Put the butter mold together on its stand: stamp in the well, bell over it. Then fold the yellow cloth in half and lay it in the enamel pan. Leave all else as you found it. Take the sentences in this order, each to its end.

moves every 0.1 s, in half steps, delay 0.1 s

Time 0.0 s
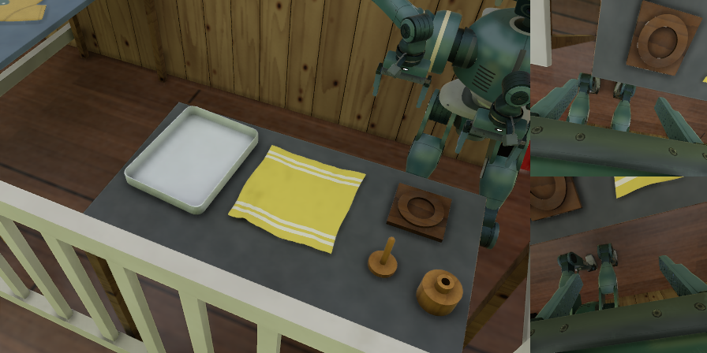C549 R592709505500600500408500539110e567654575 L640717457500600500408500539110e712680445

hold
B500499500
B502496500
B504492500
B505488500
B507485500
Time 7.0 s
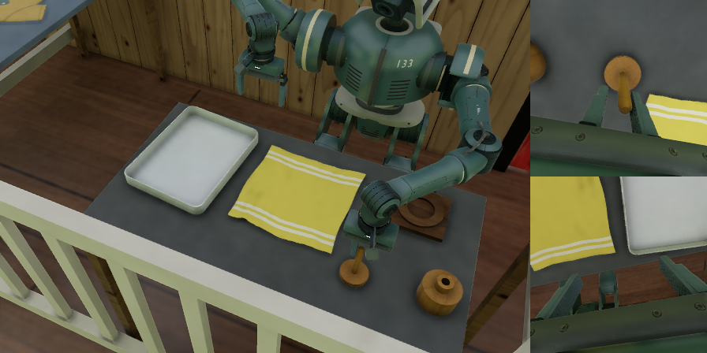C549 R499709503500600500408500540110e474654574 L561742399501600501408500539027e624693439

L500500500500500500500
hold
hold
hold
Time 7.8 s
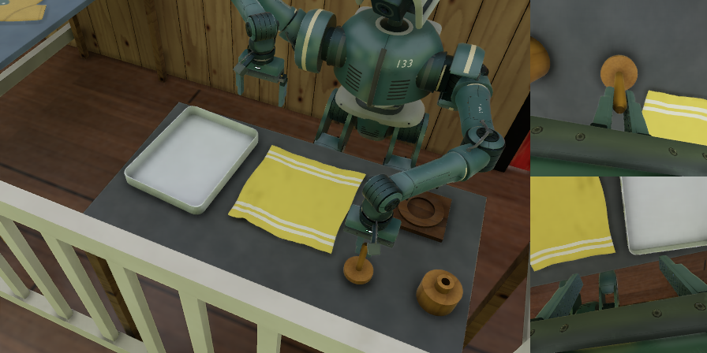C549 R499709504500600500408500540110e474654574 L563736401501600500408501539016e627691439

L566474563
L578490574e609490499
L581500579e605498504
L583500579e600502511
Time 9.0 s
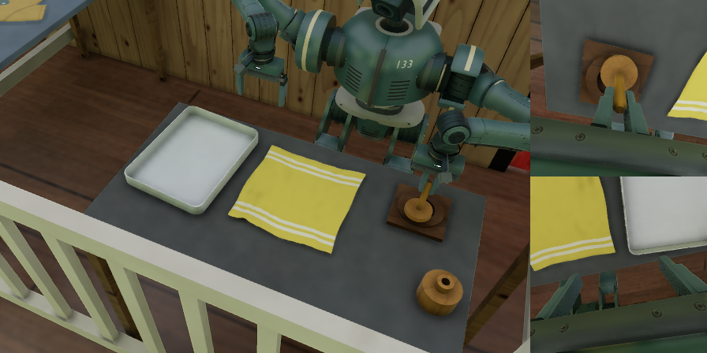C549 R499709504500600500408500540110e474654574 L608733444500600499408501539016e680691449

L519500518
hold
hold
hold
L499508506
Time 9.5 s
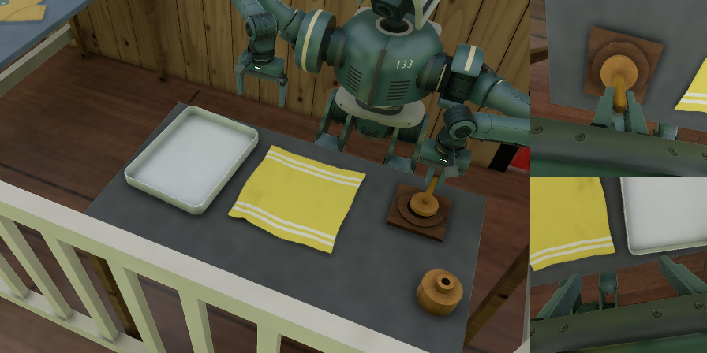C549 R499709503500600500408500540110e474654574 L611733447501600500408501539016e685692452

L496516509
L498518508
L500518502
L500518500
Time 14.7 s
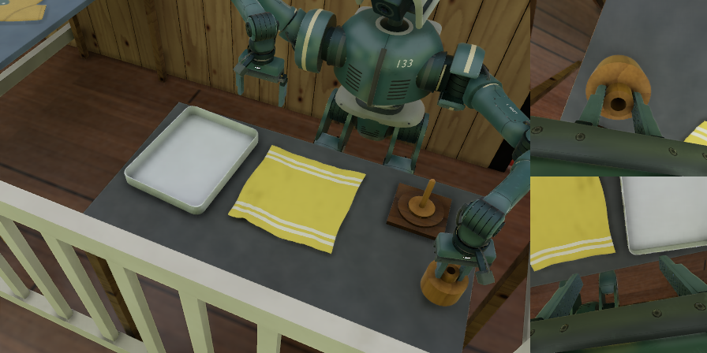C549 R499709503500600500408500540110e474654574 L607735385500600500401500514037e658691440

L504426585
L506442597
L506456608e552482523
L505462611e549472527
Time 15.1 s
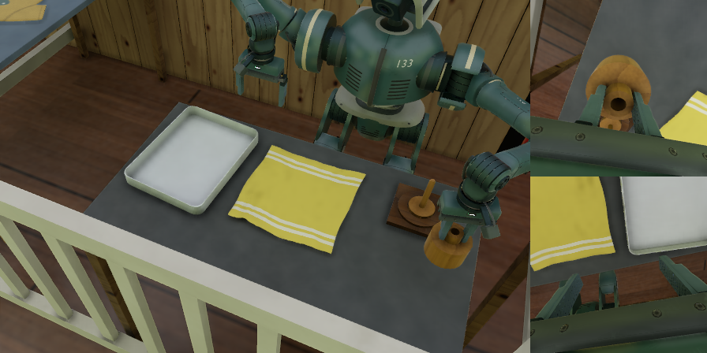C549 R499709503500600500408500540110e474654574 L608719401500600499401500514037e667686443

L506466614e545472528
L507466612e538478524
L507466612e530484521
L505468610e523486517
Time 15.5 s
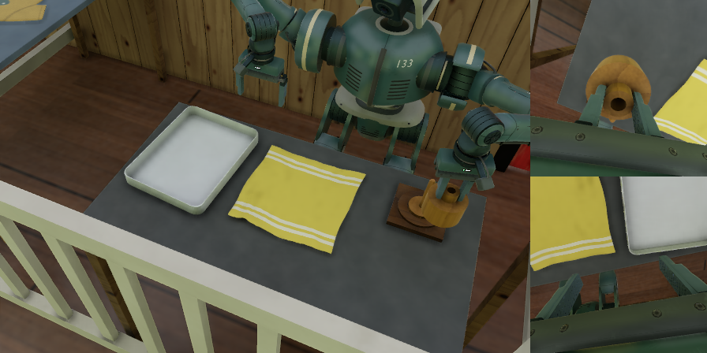C549 R499709504500600500408500540110e474654574 L609712424500600499401500514037e676681449

L504478595e517488514
L504492577e514492511
L502512549
L499526524
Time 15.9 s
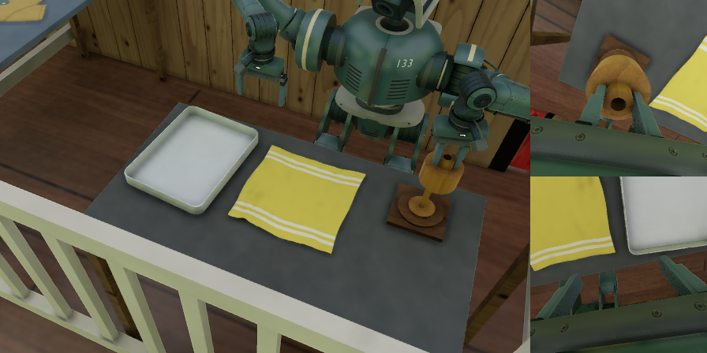C549 R499709504500600500408500540110e474654574 L610707444500600499401500514037e681678452

L498522508
hold
hold
hold
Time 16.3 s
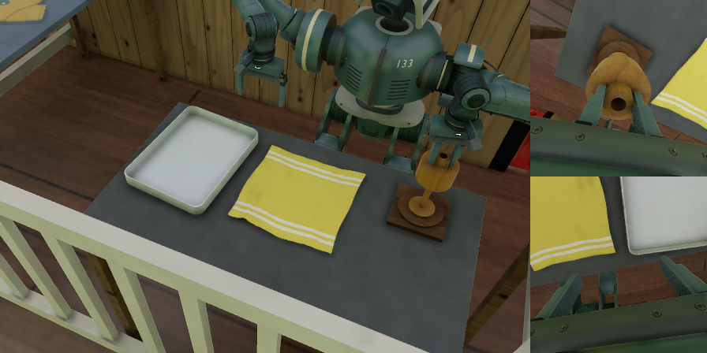C549 R499709503500600500408500540110e474654574 L610711447500600499401500514037e681679452

L500516500
L502532500
L502542500
L500544500
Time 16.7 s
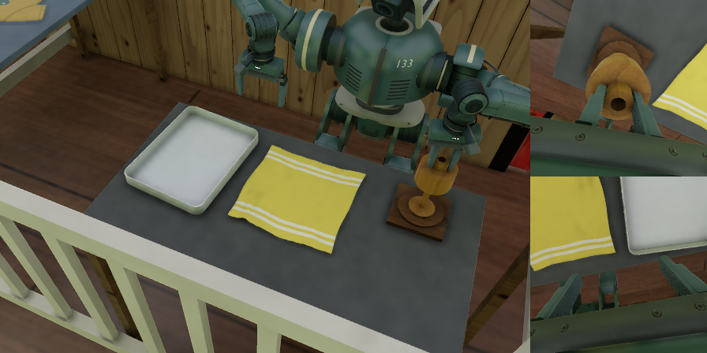C549 R499709503500600500408500540110e474654574 L610715447500600500401500514037e682681452

L500550500
L500552500
L500550500
L500546502
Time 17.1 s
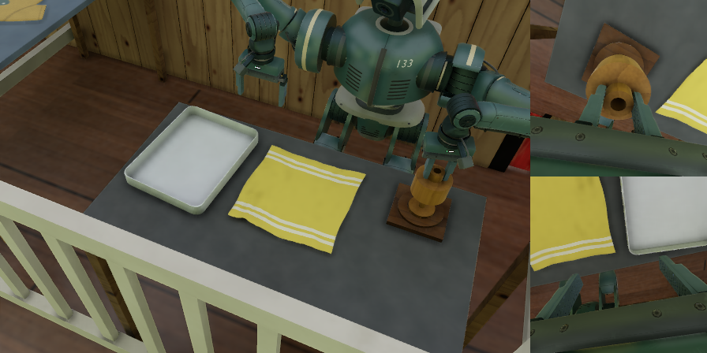C549 R499709503500600500408500540110e474654574 L610726447500600500401500514037e684685452

L500546502e508512502
L502548500e507510504
L500546500
L500540500
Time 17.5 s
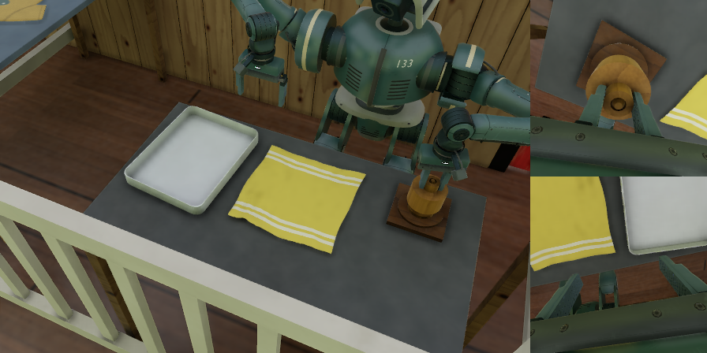C549 R499709504500600500408500540110e474654574 L611736447500600500401500514037e685688452

L500532500
L500524500
L500512500
hold
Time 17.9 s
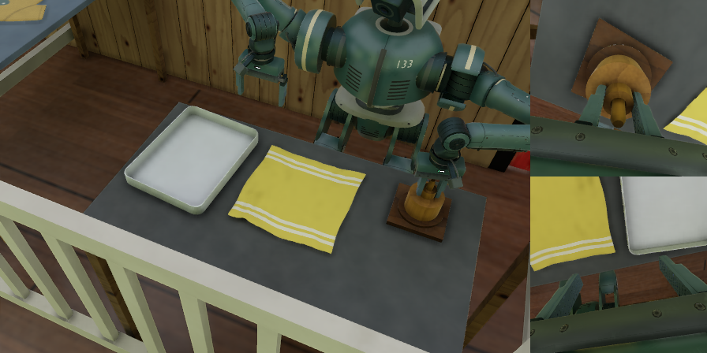C549 R499709503500600500408500540110e474654574 L610743447500600499401500514037e685691452

hold
L500502500500500500514
hold
hold
hold
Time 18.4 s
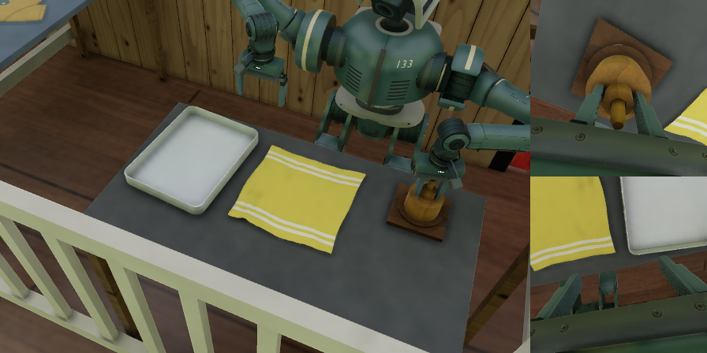C549 R499709503500600500408500540110e474654574 L610743447500600499401500514048e685691452

L500488500
L500470500
L500446500
L500426500
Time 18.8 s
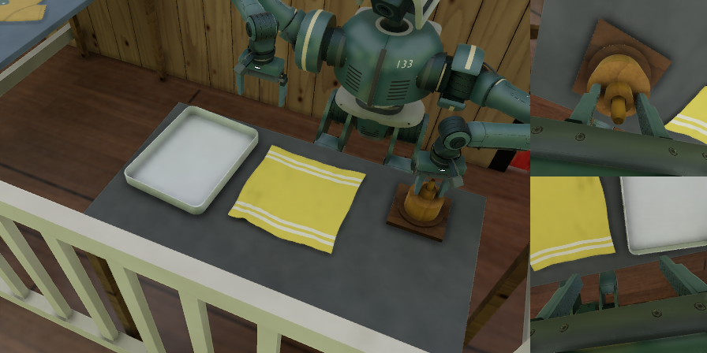C549 R499709503500600500408500540110e474654574 L610740447500600499401500514051e685691452

L500424500
L498438500
L500462500
L500484500
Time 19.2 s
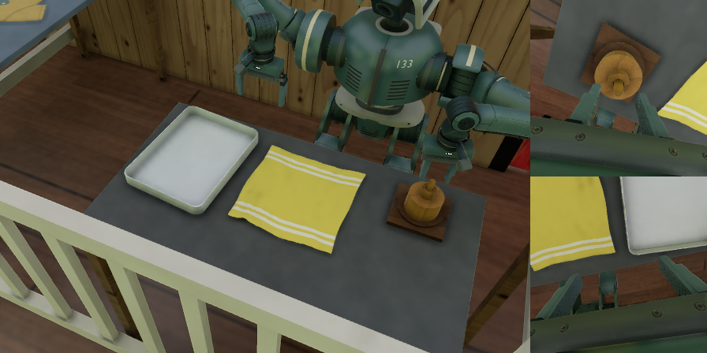C549 R499709504500600500408500540110e474654574 L610726447500600499401500514051e684686452

L500496500
hold
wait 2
B500497500
B500493501
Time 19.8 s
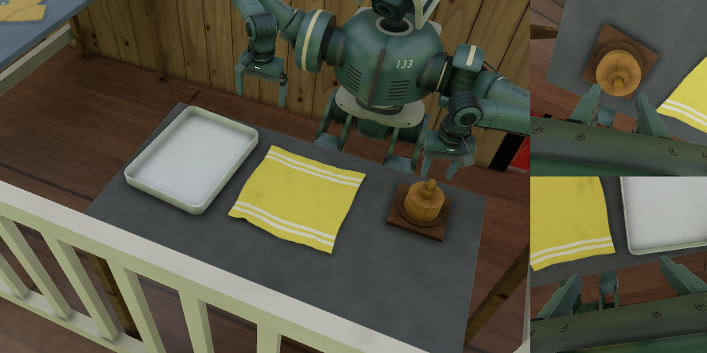C549 R499709503500600500408500540110e474654574 L610724447500600499401500514051e684685452

B500488502
B500484502
B500481502
B500478503
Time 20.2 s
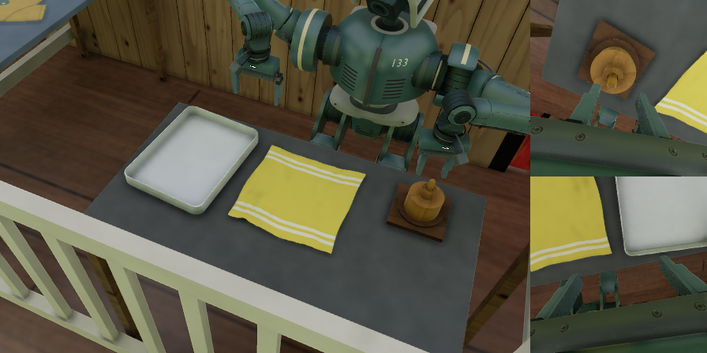C549 R495709505500600500408500539110e470654575 L607724449500600499401500514051e680685454

B500475503
B499472503
B499469504
B500466505
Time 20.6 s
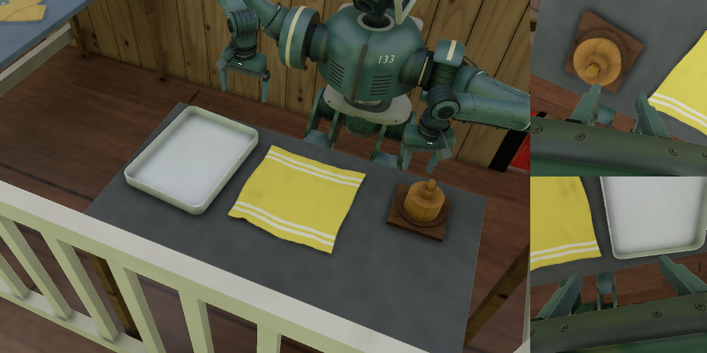C549 R485709509500600500408500538110e457654580 L597724454500600499401500513051e669685461

B500464505
B500463504
B500462504
B500461505
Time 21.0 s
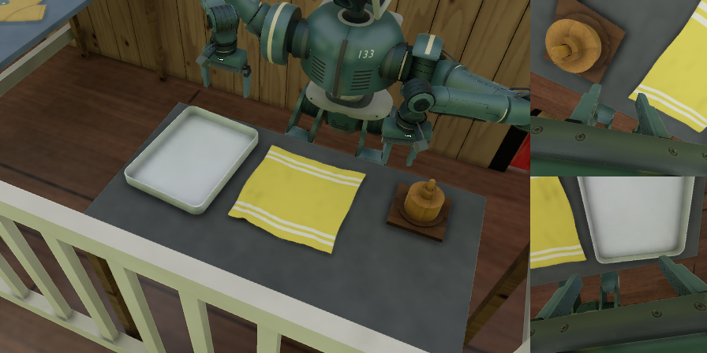C549 R473709513500600500407500537110e447654583 L586724459500600499401500512051e659685466

B500460505
B500460505
B500460505
B500460505
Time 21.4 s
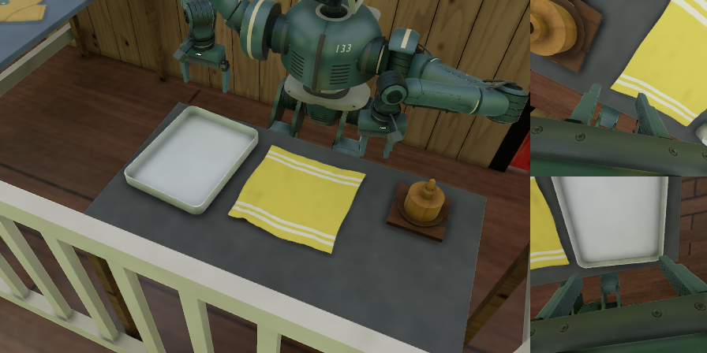C549 R458709517500600500407500536110e431654587 L572724466500600499401500510051e645685473

B500461505
B500463505
B499465504
B499467504
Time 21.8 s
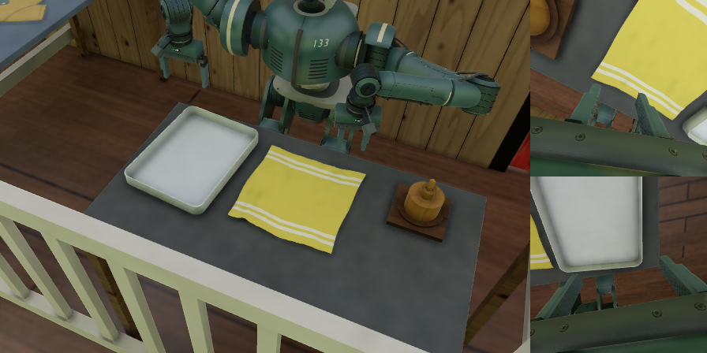C549 R444709522500600500406500535110e415654591 L558724472500600499400500509051e631685480

B500469504
B500472504
B500475503
B500478503
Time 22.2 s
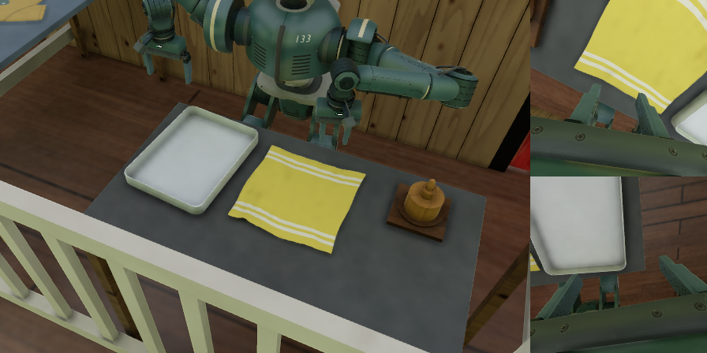C549 R432709525500600500406500533110e403654594 L547724477500600499400500508051e620685486

B500481502
B500485502
B500489501
B500493501
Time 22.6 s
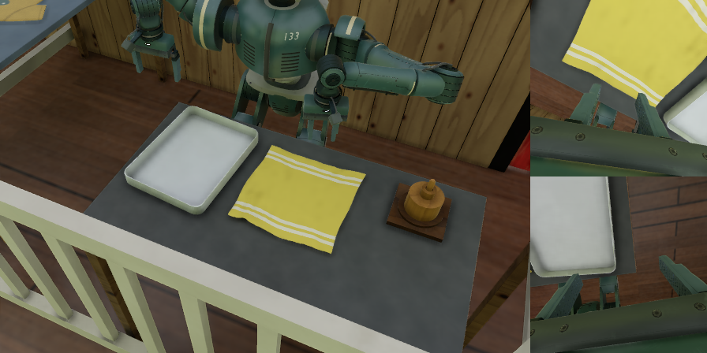C549 R424709528500600500406500533110e394654596 L540724480500600499400500507051e612685490

hold
hold
hold
hold
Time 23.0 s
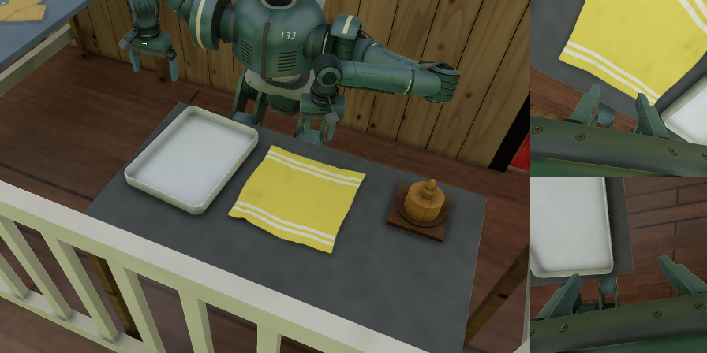C549 R423709528500600500405500533110e393654597 L539724480500600499400500507051e611685490

R498500502500502500500
R493500503498506498500
R489500506497512497500
R483500511497518495500
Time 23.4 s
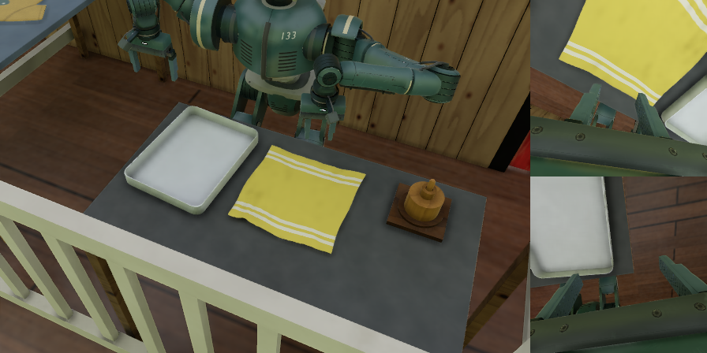C549 R423709528500600499406501534110e393655597 L539724480500600499400500507051e611685490

R481500512497522495500e492520529
R477500513495524493500e491526535
R476502515494528491500e488536538
R476506517495532487500e484546537
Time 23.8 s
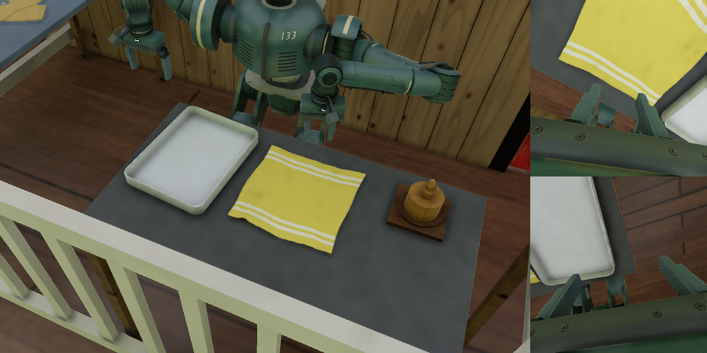C549 R419709531504600496412506548110e391660603 L539724480500600499400500507051e611685490

R478512518495534485500e484552535
R483514515496534483500
R489518512498534481500
R494522509498534479500
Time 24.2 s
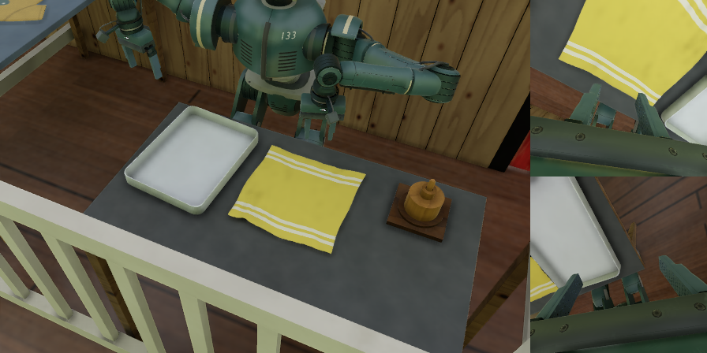C549 R414712534515598489430519569110e386675612 L539724480500600499400500507051e611685490

R502524502499532477500e481576510
R511526496501528476500e482576498
R521526490503524476500e481578484
R530526484505520477500e478578467
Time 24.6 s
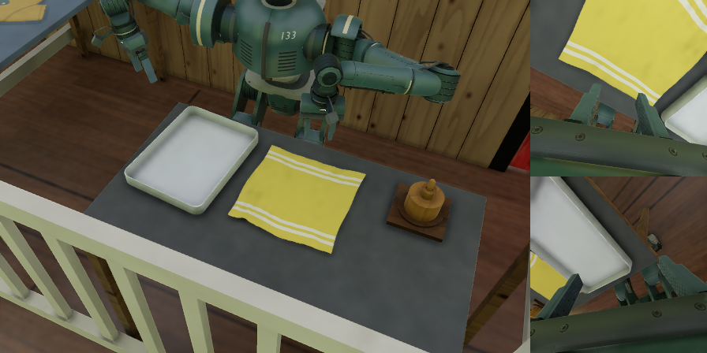C549 R414716535527595485448528581110e383687613 L539724480500600499400500507051e611685490

R539522480509516479500e479576453
R546520475510512484500e482568439
R553516470509506486500e489554428
R560510470510504490500e490546420
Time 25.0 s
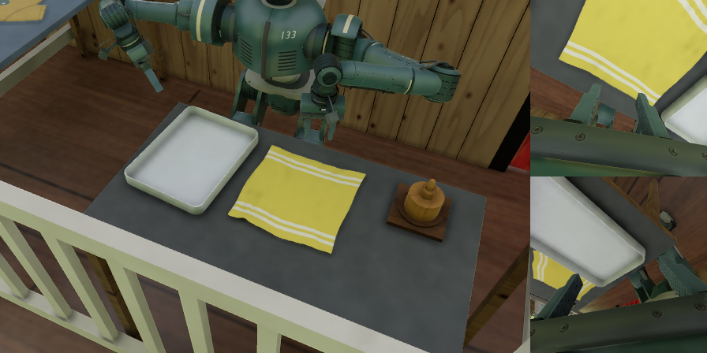C549 R422721530539591486463530588110e379703603 L539723480500600499400500507051e611685490

R561506472513502497500e495530409
R561502474512500503500e500514406
R562500476511498506500e503502409
R559500480510498510500e507494411
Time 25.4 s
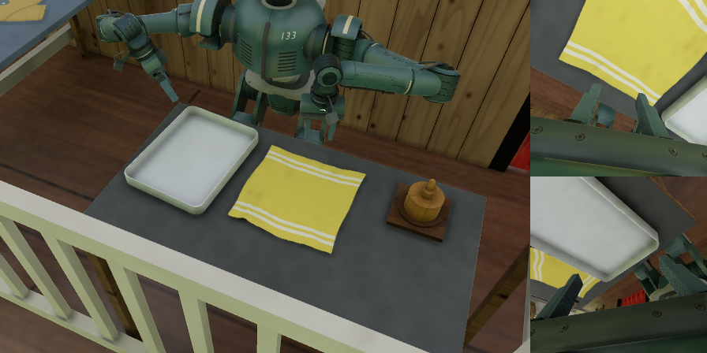C549 R435723524542591493465523591110e378710585 L539724480500600499400500507051e611685490

R555498483509498516500e513480409
R550496486508498520500e514472417
R543496489506500522500e515464428
R537496491504500521500e520460435
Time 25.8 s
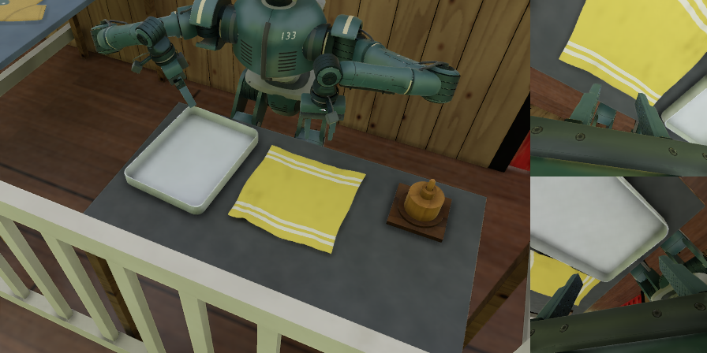C549 R446722521531595500462513591110e381706566 L539723480500600499400500507051e611685490

R530498494501502523500e520460443 Le500500500
R526498495501502523500e523460448
R519498496500502520500e521460459
R515498497498502518500e522464466
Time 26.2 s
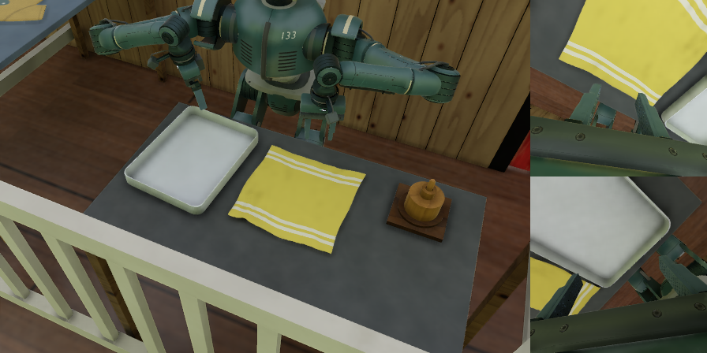C549 R453722519514599501461504592110e385698553 L539724480500600499400500507051e611685490

R511498498499502516500e518468473
R508500500499502512500e514476481
R504500499498502508500e511484488
R502500500499502506500e506490493
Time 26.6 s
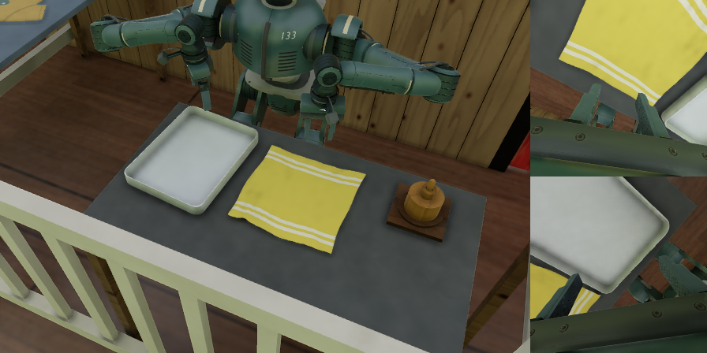C549 R456721519502600501463500593110e389691548 L539724480500600499400500507051e611685490

hold
hold
hold
R509504498500502500460 L506504501500494500485
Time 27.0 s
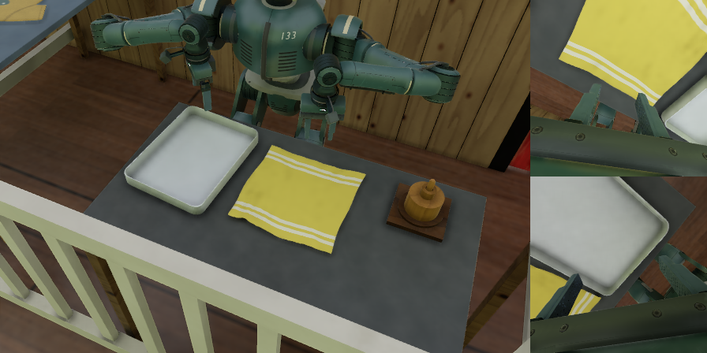C549 R456721519500600500463500593110e390690547 L539724480500600499400500507051e611685490

R521510496500508500460e508484490 L514510501500486500500
R534516493500512500460e516476481 L522516501500478500500
R543518491498516500460e522482472 L529520500500470502500
R553524489498522500460e532494458 L533524499500466502500
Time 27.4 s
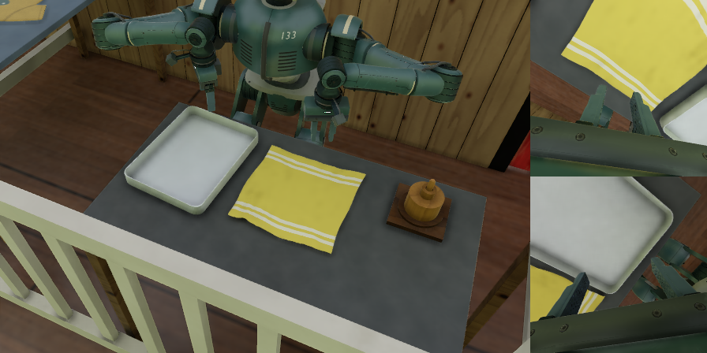C549 R461724518499600500469500595085e392687544 L542726480500600499400500495036e614686492

R562528487498524500460e541494450 L537526500500464502500
R566532486500526498464 L536526502500464500500
R568532486500526498500 L536526502498462500500
R568532488498526500500 L536526502498462500500
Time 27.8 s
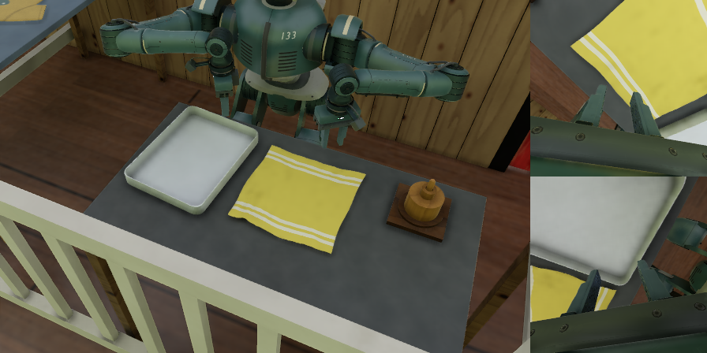C549 R474730515500600499487501599049e400686534 L549731481499600499405499469036e621690498

R568530488498526500500 L537526500500462502500
R566530486498528500500 L537526500500464502500
R566530486498526500500 L537526500500464502500
R568532486498526500500 L536524502500462500500
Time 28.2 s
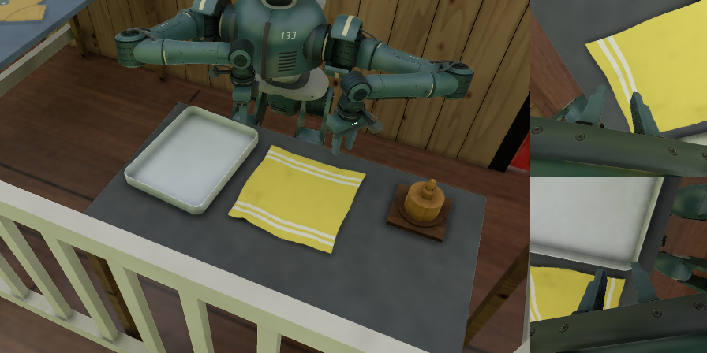C549 R488737512499600498506502600036e412686524 L557737481499600498417498445036e627694505

R568532486498526500500 L536524502500462500500
R568532486498526500500 L537526500500462500500
R566532486498526500500 L537526500498464502500
R562536487498524498500 L536526502498464502500
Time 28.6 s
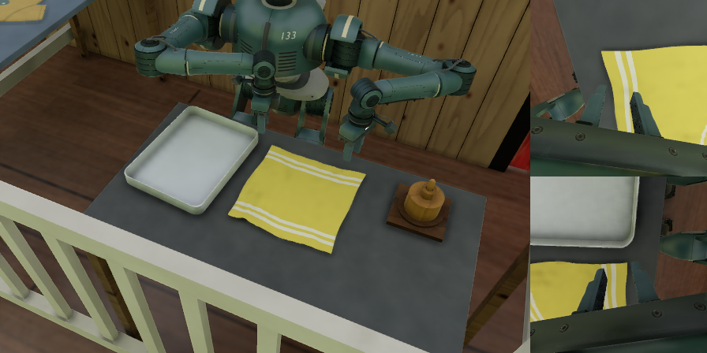C549 R502743509498600496525504597036e426688516 L565742481499600497435497424036e632697513

R553542489500522498500 L536528502500464502500
R539544492500516500500 L533540501500466500500
R523544497498508500500 L527552500500472500500
R511536498498504500500 L516552501500484500500
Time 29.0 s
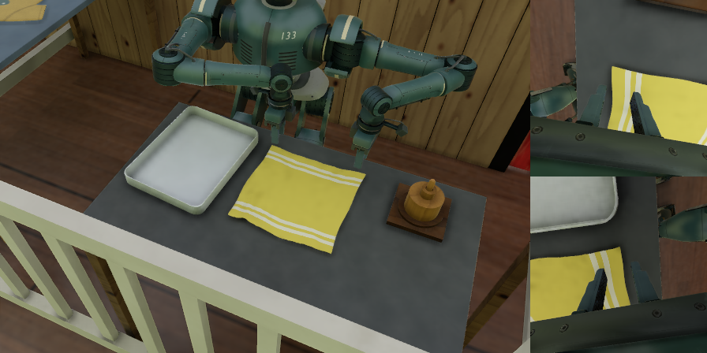C549 R512752507498600496538504592036e437691512 L572750481499600496456496410036e636700522

R502528498 L506542499
R500516500 L502524500
L500508500
hold
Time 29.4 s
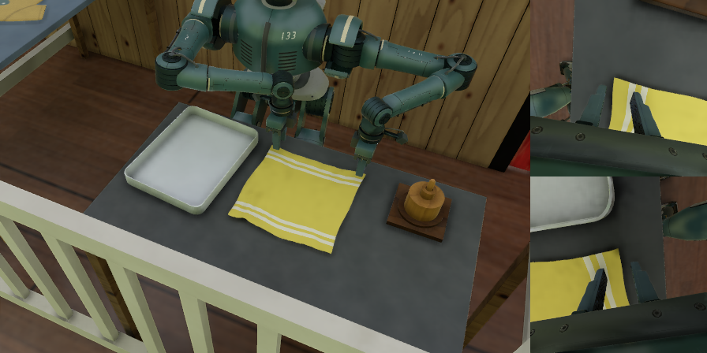C549 R513757507498600496539505592036e439694511 L574757481499600496460496408036e637701524

hold
R498502500 L500502500
R485512501 L498514500500498500500
R475524503 L498526500
R479530502502498498500 L498530500500498502500
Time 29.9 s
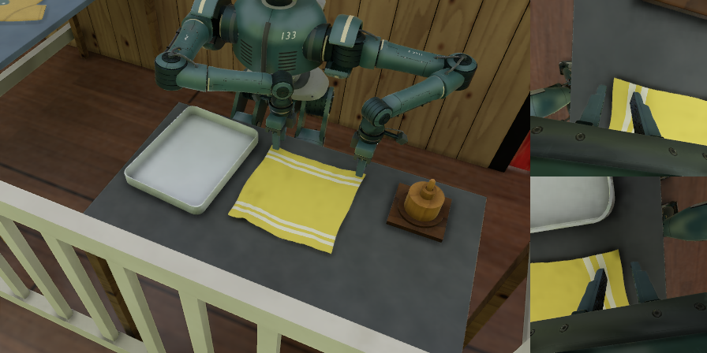C549 R512758507498600496539505592036e438695511 L573758481498600496461496408036e637701524

R492526500 L500526500
R498520500500500500500 L502520500
R500516500 L500514500
R500512500 L500512500
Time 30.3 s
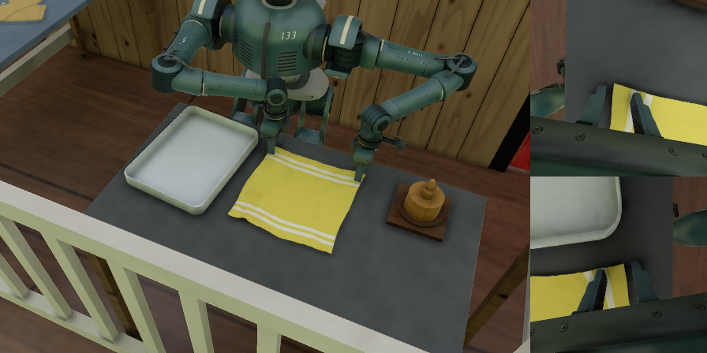C549 R509763507499600496539504592036e435698512 L573763481498600496461495408036e637701524

R500512500502500500491 L500512500500500500491
R500510500 L498510498
R500508500500500500485 L499506496500500502485
R500506500 L499506496
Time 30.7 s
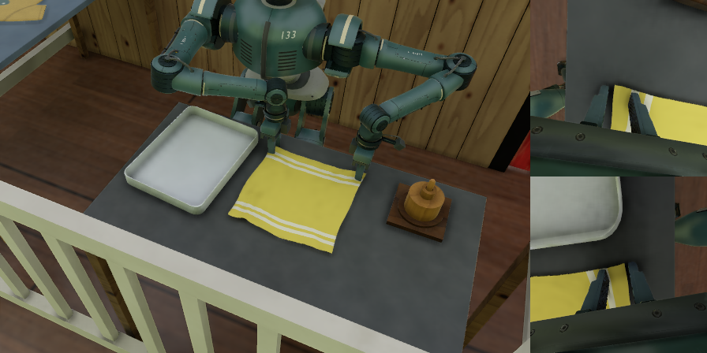C549 R509763506498600495539505592028e436698512 L573764481499600496461496408029e637701524

R501506504502500498490 L500504500500500500490
hold
R499506496502500500494 L499506496500500500494
R499506496502500500494 L499506496502500500494
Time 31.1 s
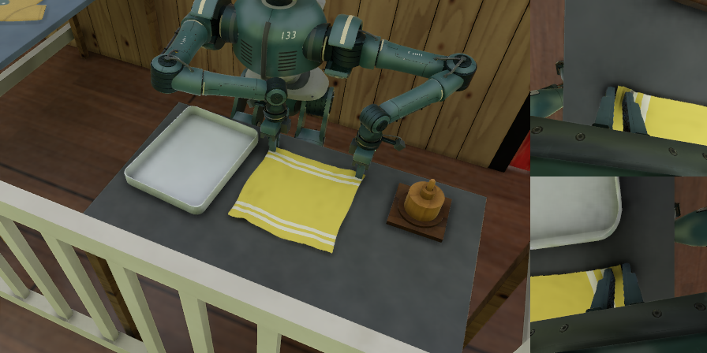C549 R509763507499600495539505592013e435698512 L573763481498600495461495408013e637701524

R498506491 L497506493
hold
R497506493
hold
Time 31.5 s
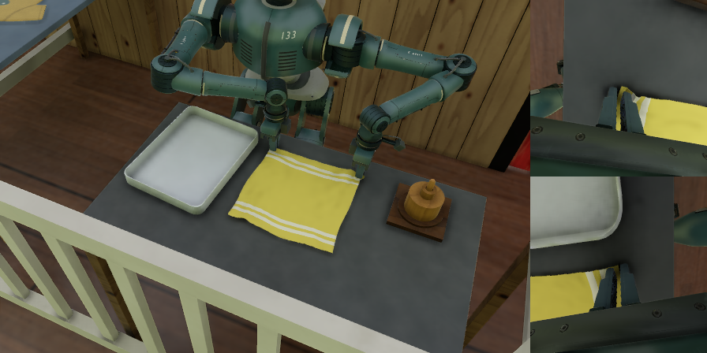C549 R509763507499600497539504592007e435698512 L573763480498600496461496408008e636701523

hold
R497488487 L494488489
R493470476 L488468479
R489444463500500500495 L482444468498500500495
R487428454 L476428460
